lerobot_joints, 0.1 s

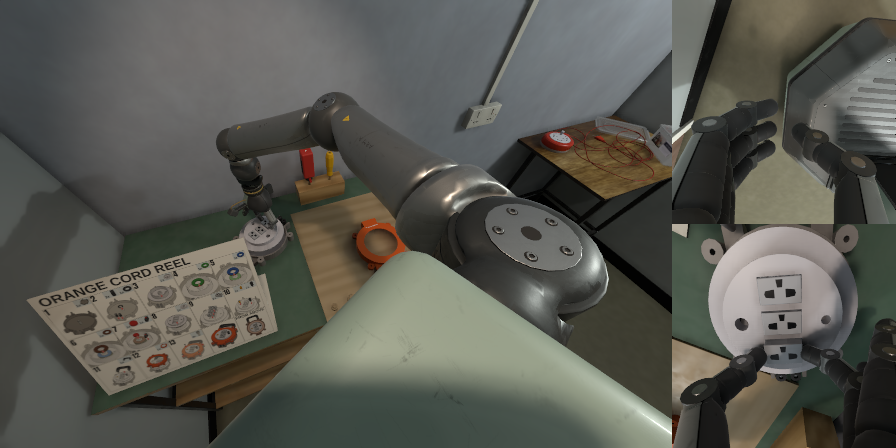R joints 87 25 -115 57 -67 11 121, 643 -263 885, -1 0 -100, 100 8 -1, 31, tips 0 -26 145, 23 87 141, 0 23 146, -23 80 145. L joints 19 25 -127 49 0 -18 -146, 121 283 435, 1 -1 -100, 1 -100 1, 13, tips 0 17 145, 23 -15 147, 0 -15 147, -23 -15 147. Torso joints 818. Base. Head -46 52. Camera 107 -54 1538, 43 -44 -79, -72 -70 0
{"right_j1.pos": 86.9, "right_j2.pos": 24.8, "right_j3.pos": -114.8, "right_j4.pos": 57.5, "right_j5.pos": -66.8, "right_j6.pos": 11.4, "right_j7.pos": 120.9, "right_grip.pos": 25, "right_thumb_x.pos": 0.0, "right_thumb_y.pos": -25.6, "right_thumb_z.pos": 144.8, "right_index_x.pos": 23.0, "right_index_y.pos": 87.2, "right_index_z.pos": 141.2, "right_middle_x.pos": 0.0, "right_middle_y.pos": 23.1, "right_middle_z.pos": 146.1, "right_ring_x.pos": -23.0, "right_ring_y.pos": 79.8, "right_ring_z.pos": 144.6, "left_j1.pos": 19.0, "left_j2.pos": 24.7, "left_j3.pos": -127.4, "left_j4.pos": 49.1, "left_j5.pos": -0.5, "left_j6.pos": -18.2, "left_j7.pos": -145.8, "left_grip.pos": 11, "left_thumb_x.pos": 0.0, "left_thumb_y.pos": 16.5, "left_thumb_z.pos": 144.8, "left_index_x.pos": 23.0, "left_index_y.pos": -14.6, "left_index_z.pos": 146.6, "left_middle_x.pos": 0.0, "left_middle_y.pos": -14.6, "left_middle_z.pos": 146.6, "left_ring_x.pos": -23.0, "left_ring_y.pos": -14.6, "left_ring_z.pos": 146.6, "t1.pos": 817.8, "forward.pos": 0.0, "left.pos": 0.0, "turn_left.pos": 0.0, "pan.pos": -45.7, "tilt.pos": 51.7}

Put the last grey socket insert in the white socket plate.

{"right_j1.pos": 86.9, "right_j2.pos": 24.8, "right_j3.pos": -114.8, "right_j4.pos": 57.5, "right_j5.pos": -66.8, "right_j6.pos": 11.5, "right_j7.pos": 120.8, "right_grip.pos": 13, "right_thumb_x.pos": 0.0, "right_thumb_y.pos": -23.6, "right_thumb_z.pos": 143.8, "right_index_x.pos": 23.0, "right_index_y.pos": 88.8, "right_index_z.pos": 140.5, "right_middle_x.pos": 0.0, "right_middle_y.pos": 20.1, "right_middle_z.pos": 145.1, "right_ring_x.pos": -23.0, "right_ring_y.pos": 79.5, "right_ring_z.pos": 144.8, "left_j1.pos": 19.0, "left_j2.pos": 24.7, "left_j3.pos": -127.4, "left_j4.pos": 49.1, "left_j5.pos": -0.5, "left_j6.pos": -18.2, "left_j7.pos": -145.8, "left_grip.pos": 11, "left_thumb_x.pos": 0.0, "left_thumb_y.pos": 16.9, "left_thumb_z.pos": 144.9, "left_index_x.pos": 23.0, "left_index_y.pos": -15.4, "left_index_z.pos": 146.6, "left_middle_x.pos": 0.0, "left_middle_y.pos": -15.4, "left_middle_z.pos": 146.6, "left_ring_x.pos": -23.0, "left_ring_y.pos": -15.4, "left_ring_z.pos": 146.6, "t1.pos": 817.8, "forward.pos": -0.1, "left.pos": 0.0, "turn_left.pos": 0.0, "pan.pos": -45.7, "tilt.pos": 51.7}
